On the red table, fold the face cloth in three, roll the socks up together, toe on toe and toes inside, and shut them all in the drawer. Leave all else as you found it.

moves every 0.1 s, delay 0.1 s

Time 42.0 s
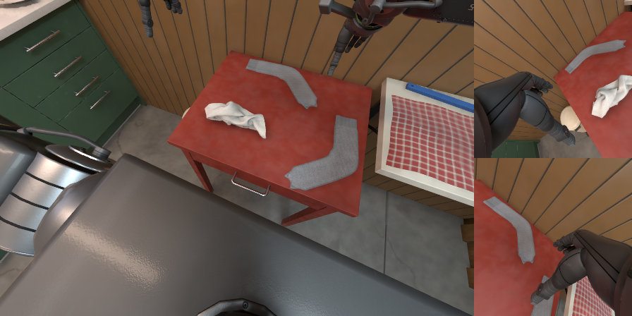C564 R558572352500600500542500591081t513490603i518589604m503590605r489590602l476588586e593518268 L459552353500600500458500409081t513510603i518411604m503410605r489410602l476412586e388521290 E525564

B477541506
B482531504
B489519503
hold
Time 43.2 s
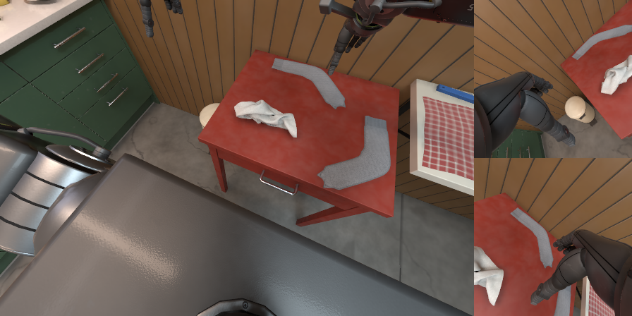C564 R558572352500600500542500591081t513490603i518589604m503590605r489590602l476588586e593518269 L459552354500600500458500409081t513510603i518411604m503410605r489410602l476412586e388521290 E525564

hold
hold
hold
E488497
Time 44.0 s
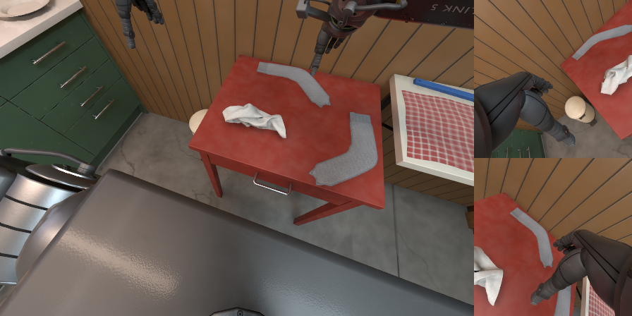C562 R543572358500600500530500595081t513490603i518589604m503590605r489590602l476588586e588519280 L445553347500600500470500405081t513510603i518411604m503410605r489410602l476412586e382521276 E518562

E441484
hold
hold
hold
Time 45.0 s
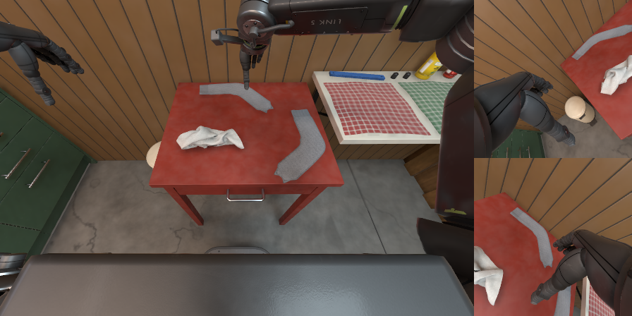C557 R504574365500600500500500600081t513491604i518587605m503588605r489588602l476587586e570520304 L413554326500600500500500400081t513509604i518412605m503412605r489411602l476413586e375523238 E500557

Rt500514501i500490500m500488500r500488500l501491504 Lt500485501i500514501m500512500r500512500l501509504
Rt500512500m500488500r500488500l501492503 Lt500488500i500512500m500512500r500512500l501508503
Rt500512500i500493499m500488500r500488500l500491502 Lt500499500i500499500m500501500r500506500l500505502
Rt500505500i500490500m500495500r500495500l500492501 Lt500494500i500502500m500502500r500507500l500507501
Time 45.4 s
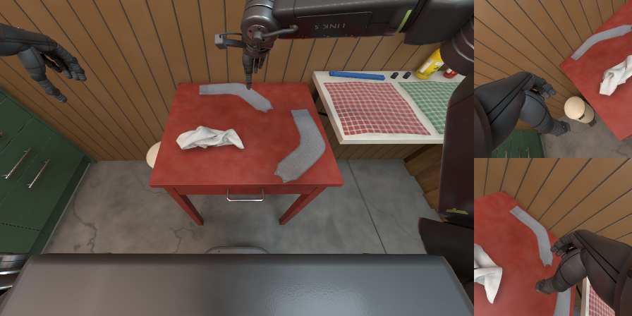C557 R505575364500600500500500600055t513506605i518575606m503573605r490573602l477576591e572520304 L415555326500600500500500400054t513494605i518428606m503427605r490427602l477424591e375522239 E500557

Rt500505500i500496500m500495500r500495500 Lt500497500m500503500r500502500l500503500
Ri500496500m500497500l500497500 Lt500496500m500505500r500503500l500504500
Rt500504500i500499500m500498500 Lt500498500i500504500m500505500
Rt500501500i500498500m500499500 L502498498t500498500i500501500m500501500
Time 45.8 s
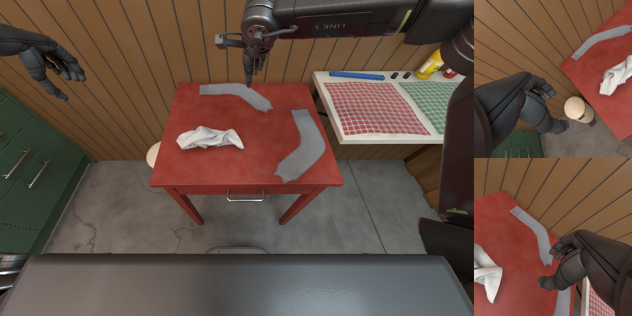C557 R505575364500600500500500600042t513512605i518567606m503566605r490566602l477568592e572520304 L415555326500600500500500400049t513491605i518429606m503430605r490431602l477430592e375522239 E500557

R502499498t500503500i500498500m500498500 Lt500492499i500503499m500502499
Rt500499500i500499500m500499500 Lt500499500i500500499m500501500
Rt500499500 Lt500495500i500504500m500503500
Rt500499500 Lt500503500i500501500m500501500
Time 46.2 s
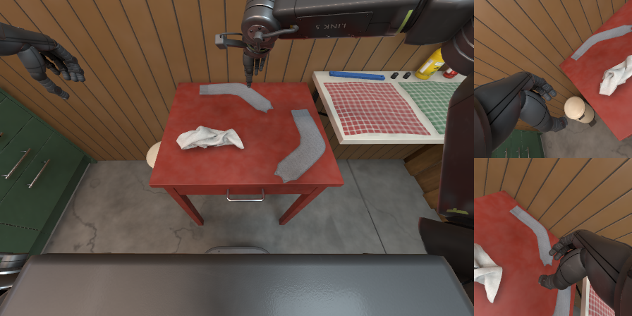C557 R506575364500600500500500600039t513514605i517566606m503565605r490566602l477568592e572520303 L415555326500600500500500400042t513487604i518432605m503432605r490432602l477431592e375522239 E500557

hold
Li500499500
hold
R500500498500500501500
R496502495497501505500
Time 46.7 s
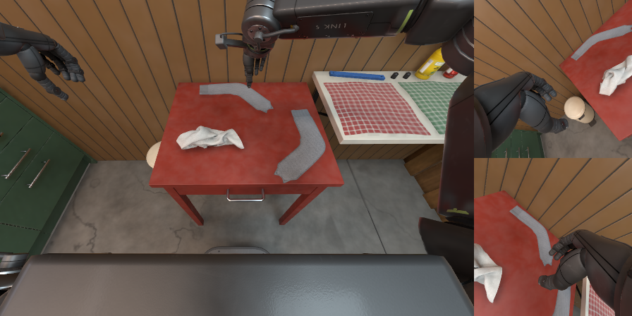C557 R506575364500600500500500600039t513513605i517566606m503565605r490566602l477568592e572520303 L415555326500600500500500400044t513489604i518433605m504433605r490432602l477431592e375521239 E500557

R489506490493504514500e504505501
R479510482487508525500e508510502
R468511473479513538500e513515502
R458507466470519549500e518520502
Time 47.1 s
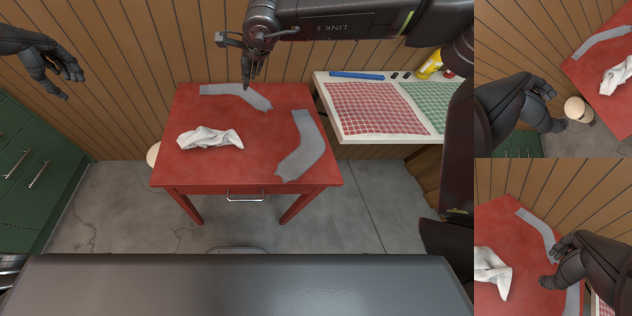C557 R502577362488599494503507600039t513513605i517566606m503565605r490566602l477568592e573521304 L415555326500600500500500400044t513489604i518433605m504433605r490432602l477431592e375521239 E500557

R452496462461526560500e522526502
R450480463451534568500e526531501
R456463471440542574500e529535499
R469447485428548578500e532539496
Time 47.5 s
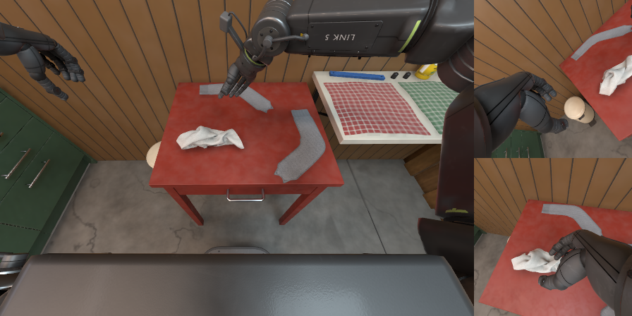C557 R486577350432568472511547587040t513513605i517566606m503565605r490566602l477568592e579528304 L415555326500600500500500400044t513489604i518433605m504433605r490432602l477431592e375522239 E500557

R490438506417554581500e534542493
R516439528407557582500e536545489
R544453548399558582500
R570478559395558582500
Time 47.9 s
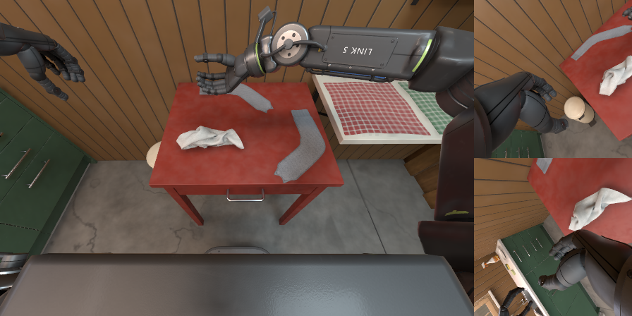C557 R477556349403475506477595523040t513513605i517566606m503565605r490566602l477568592e589539303 L415555326500600500500500400044t513489604i518433605m504433605r490432602l477431592e375522239 E500557

R589509560393557582500
R600540551395557580500
R602567533399557577500
R597585510405558571500
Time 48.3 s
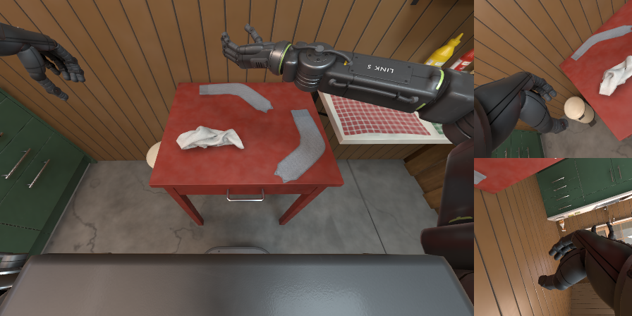C557 R502553371469476592408531477040t513513605i517566606m503565605r490566602l477568592e600552296 L415555326500600500500500400044t513489604i518433605m504433605r490432602l477431592e375522239 E500557

R587593487412558564500
R575592467420556555500
R561583452429553545500
R549571445438548535500
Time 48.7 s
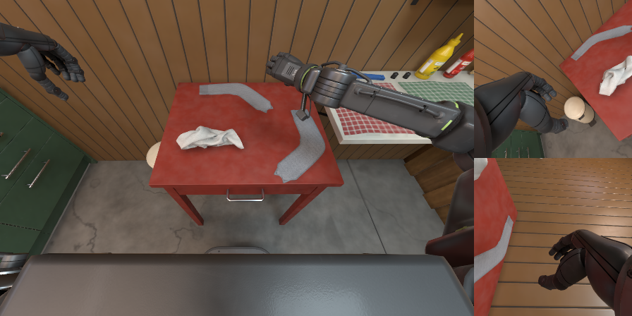C557 R532583372512565575417465543040t513513605i517566606m503565605r490566602l477568592e609561287 L415555326500600500500500400044t513489604i518433605m504433605r490432602l477431592e375522239 E500557

R537557444448542526500
R527542450458534519500
R519529460469526513500e507506488
R512517473480517507500e504504493
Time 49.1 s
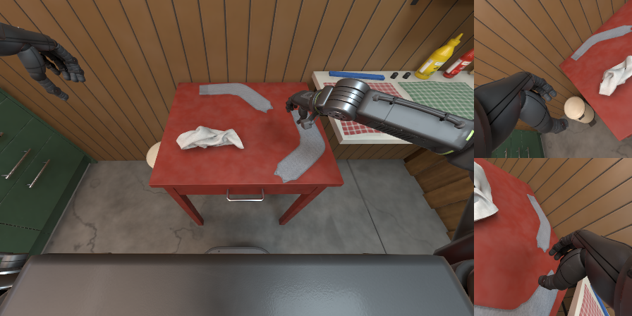C557 R545604354505598518459485590040t513513605i517566606m503565605r490566602l477568592e614564280 L415555326500600500500500400044t513489604i518433605m504433605r490432602l477431592e375522239 E500557

R506509484e502505496
R503503492495504501500e500502499
hold
hold
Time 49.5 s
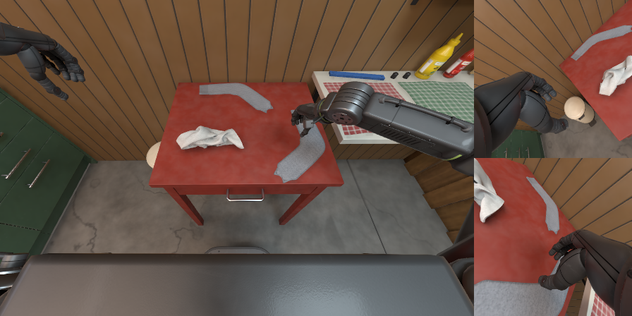C557 R548609347500600501474499596040t513513605i517566606m503565605r490566602l477568592e615565278 L415555326500600500500500400044t513489604i518433605m504433605r490432602l477431592e375521239 E500557

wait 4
R499500499
hold
hold
hold
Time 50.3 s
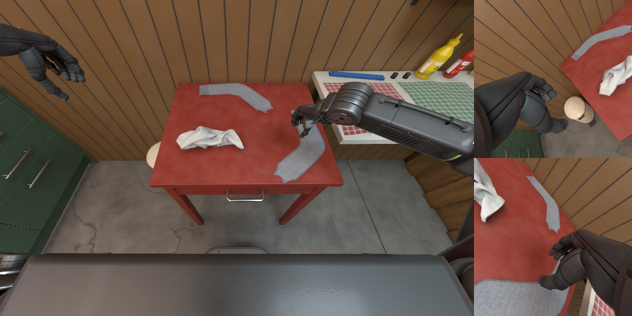C557 R548609346500600500474500597040t513513605i517566606m503565605r490566602l477568592e615565278 L415555326500600500500500400044t513489604i518433605m504433605r490432602l477431592e375522239 E500557

R500499499
hold
L497502499500498498500
L493507500500495495500
L488514501499491490500
L484522503498487486500
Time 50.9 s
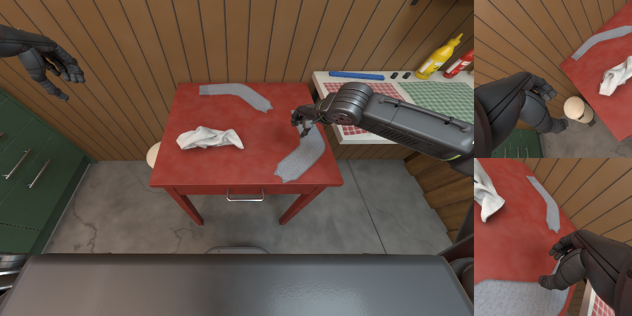C557 R548609346500600500474500597040t513513605i517566606m503565605r490566602l477568592e614565278 L414556326502600500502500400044t513489604i518433605m504433605r490432602l477431592e374523239 E500557

L483531505496484482500
L487540507495482478500e487548504
L495550510493481475500e489556512
L507559514491482473500e491564520
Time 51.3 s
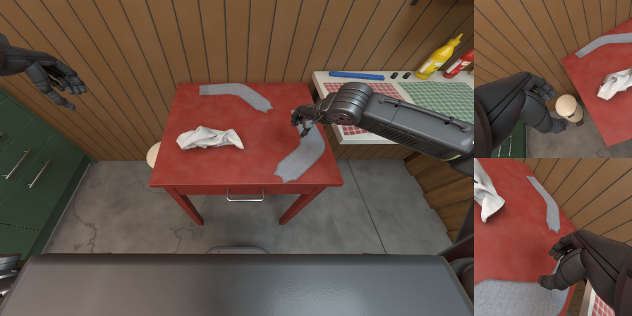C557 R548609346500600500474500597040t513513605i517566606m503565605r490566602l477568592e615565278 L410565328520598498517495402044t513489604i518433605m504433605r490432602l477431592e370534239 E500557

L524567518488483472500e497572532
L544572522485486473500e505574544
L567572524483489475500e515574556
L591568524482494480500e526566569
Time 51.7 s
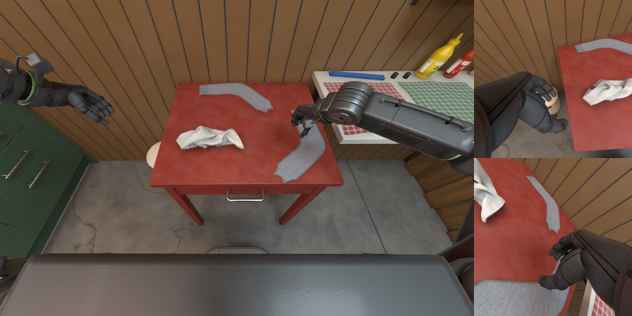C557 R548609346500600500474500597040t513513605i517566606m503565605r490566602l477568592e615565278 L415584333550586494531475408044t513489604i518433605m504433605r490432602l477431592e369555247 E500557

L612562520481498485500e538556579
L628554513483503492500e550541587
L635546504485506500500e561524591
L635539493490508508500e571506591
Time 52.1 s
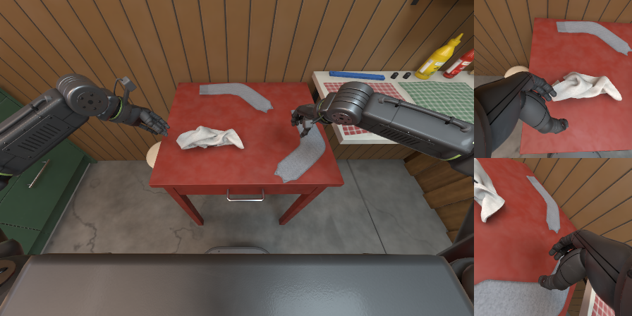C557 R548609346500600500474500597040t513513605i517566606m503565605r490566602l477568592e615565278 L447605340566572480528451418044t513489604i518433605m504433605r490432602l477431592e378575269 E500557

L626534484495509515500e578489586
L610531478502510521500e584473578
L590529477509509526500e587461567
L568528481516508529500e588452554
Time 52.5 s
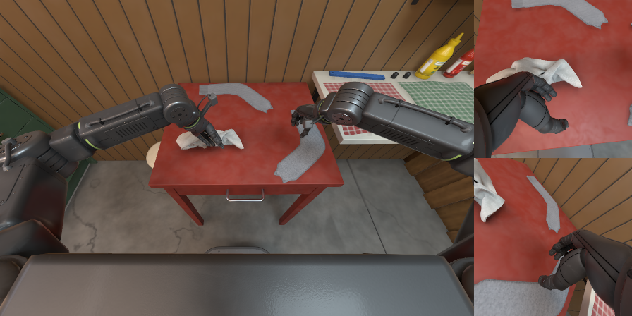C557 R548609346500600500474500597040t513513605i517566606m503565605r490566602l477568592e614565277 L487617336555576467526446420044t513489604i518433605m504433605r490432602l477431592e401575297 E500557

L546525490522507530500e588446541
L528520500527506529500e583444528
L512513510530505527500e576446516
L501505519531504525500e569450507
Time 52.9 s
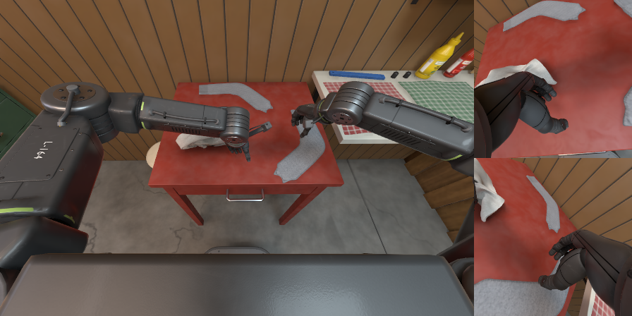C557 R548609346500600500474500597040t513513605i517566606m503565605r490566602l477568592e614565277 L505626332526595480532472409044t513489604i518433605m504433605r490432602l477431592e428559312 E500557

L495498524531504521500e561456500
L492492527529504518500e554461495
L491488526526504514500e546467492
L491487523521503511500e535474492
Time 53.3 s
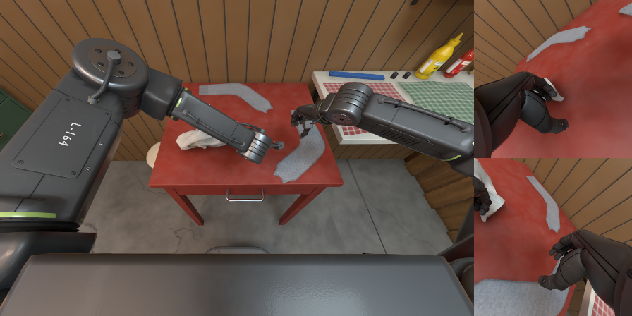C557 R548609346500600500474500597040t513513605i517566606m503565605r490566602l477568592e614565277 L504628340501599512530511405044t513489604i518433605m504433605r490432602l477431592e448545314 E500557

L493488517515502508500e526482493
L495492511510501505500
L497495505
hold
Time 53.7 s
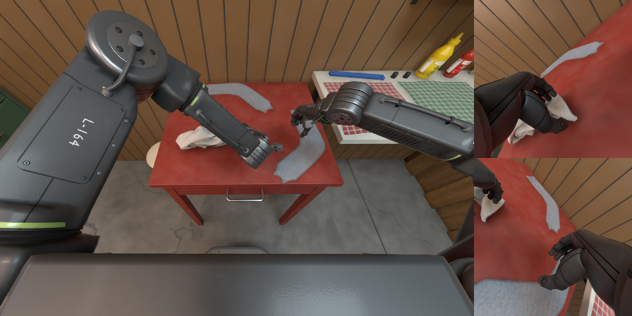C557 R548609346500600500474500597040t513513605i517566606m503565605r490566602l477568592e614565278 L502624347492595531525532409044t513489604i518433605m504433605r490432602l477431592e457537311 E500557

hold
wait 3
L498500499
L497500499
hold
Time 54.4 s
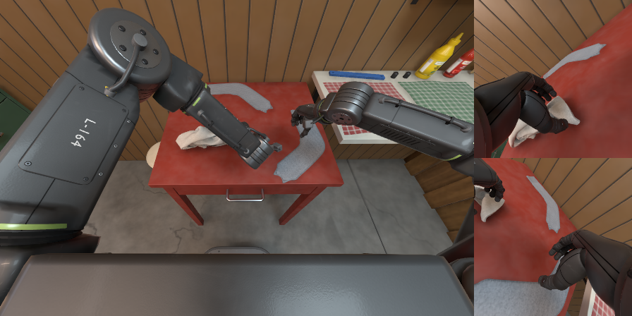C557 R548609346500600500474500597040t513513605i517566606m503565605r490566602l477568592e614565277 L501624348491594533525534409044t513489604i518433605m504433605r490432602l477431592e458537311 E500557

hold
hold
hold
L499510500e498513503
L498521501e497524505
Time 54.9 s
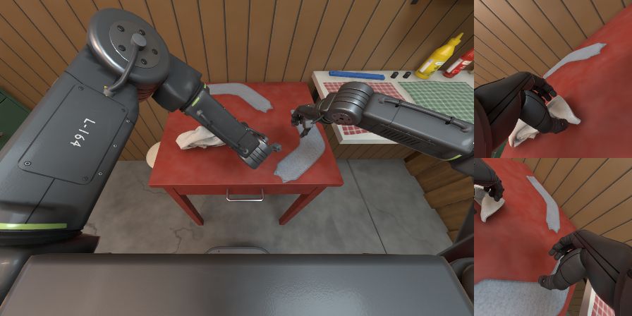C557 R548609346500600500474500597040t513513605i517566606m503565605r490566602l477568592e614565277 L501624348491594533525534409044t513489604i518433605m504433605r490432602l477431592e458537311 E500557

L498530502e496533506
L497532502
L498524501
hold
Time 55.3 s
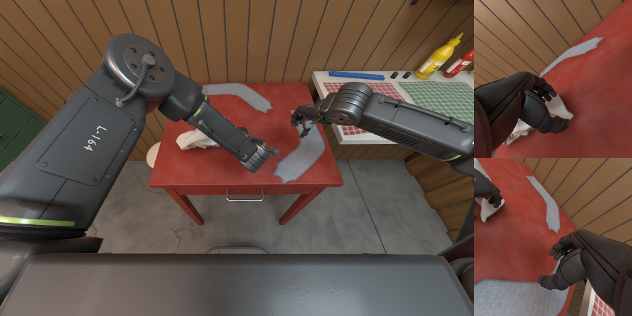C557 R548609346500600500474500597040t513513605i517566606m503565605r490566602l477568592e614565277 L501632349491594533525534409044t513489604i518433605m504433605r490432602l477431592e457546313 E500557

hold
hold
hold
hold
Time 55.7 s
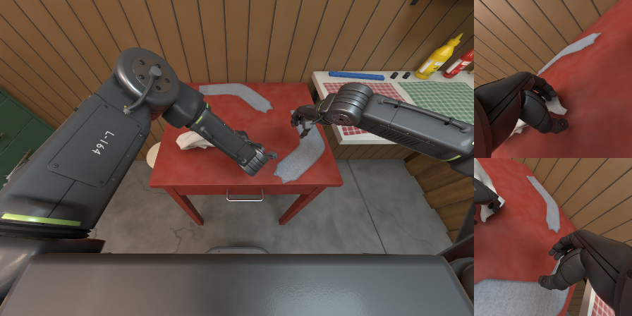C557 R548609346500600500474500597040t513513605i517566606m503565605r490566602l477568592e614565277 L501635349491594533525534409044t513489604i518433605m504433605r490432602l477431592e457549313 E500557

L499501499
L499503500
L499505500
L499506500
L499506499
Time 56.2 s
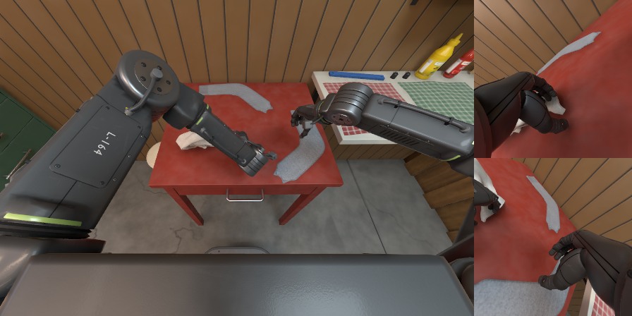C557 R548609346500600500474500597040t513513605i517566606m503565605r490566602l477568592e614565277 L501637349491594533525534409044t513489604i518433605m504433605r490432602l477431592e457550313 E500557

L499507499
L499499499
hold
Lt500503501
